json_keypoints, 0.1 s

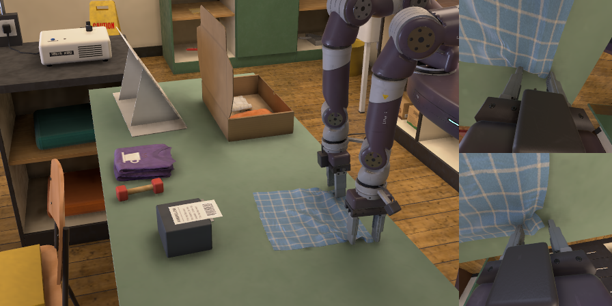R 342 -119 20, -10 1 -99, -6 -100 0, 51. L 367 103 17, 2 1 -100, -100 6 -1, 51. Base. Camera 926 1085 815, -20 -86 -47, -97 23 -1
{"right": {"points": [354.8, -120.1, 139.4, 344.4, -83.5, 20.2, 340.1, -154.4, 20.0]}, "left": {"points": [365.2, 102.4, 137.3, 331.6, 105.4, 16.8, 402.4, 101.1, 17.8]}, "base": [0.0, 0.0, 0.000]}

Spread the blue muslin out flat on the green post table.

{"right": {"points": [353.9, -119.7, 154.8, 342.1, -83.5, 35.6, 340.3, -154.5, 35.4]}, "left": {"points": [365.2, 102.7, 152.6, 331.7, 105.8, 32.1, 402.5, 101.4, 33.2]}, "base": [-0.2, 0.0, 0.000]}
